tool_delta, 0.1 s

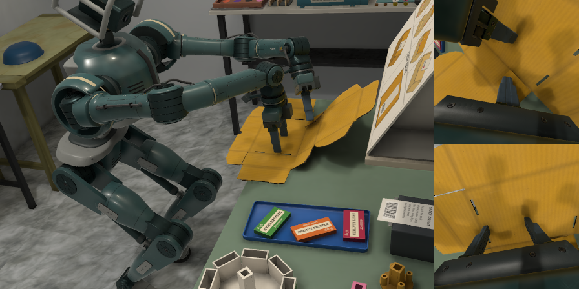R 76 776 1205, 7 100 -3, 33 0 95, 74. L 171 752 1277, 6 83 -55, -2 56 83, 0. Base. Camera 1529, -7 53 84, 99 14 0

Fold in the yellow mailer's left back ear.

R500499514503500500501 L506518473500500500500 B500500500
